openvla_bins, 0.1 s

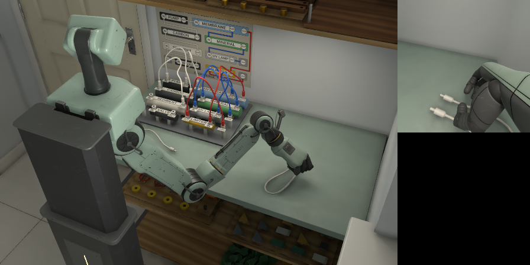R 381 127 1682, 24 53 82, 72 47 -51, 13, tips 22 34 129, 23 79 130, 8 52 89, -13 48 80. Base. Camera 1249, -4 -76 -65

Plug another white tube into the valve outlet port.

130 129 130 128 128 128 29 128 128 128 128 128 128 128 128 128 128 128 128 128 128 128
